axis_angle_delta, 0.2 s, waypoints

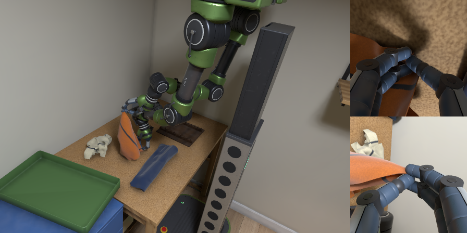R 430 218 327, 80 31 -52, 48 19 86, 0, tips 0 0 144, 12 4 146, -12 1 146. L 399 104 20, 12 6 -99, -99 4 -12, 0, tips 0 5 145, 12 -5 148, -12 0 145. Base. Camera -218 998 939, 37 -77 -52, -86 -50 13

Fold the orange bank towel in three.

right position: 2.7 -0.9 -0.3; rotation: -0.31 0.62 0.72 3.5; gripper: 0.0; thumb: 0.0 2.0 -1.3; index: 0.0 -1.6 -0.8; middle: 0.0 -1.7 -1.0
left position: 0.0 -0.3 0.5; rotation: 0.05 -1.00 0.00 3.4; thumb: 0.0 -2.3 -1.4; index: 0.0 2.2 -1.0; middle: 0.0 1.2 -0.7
base: 0.0 0.0 0.0
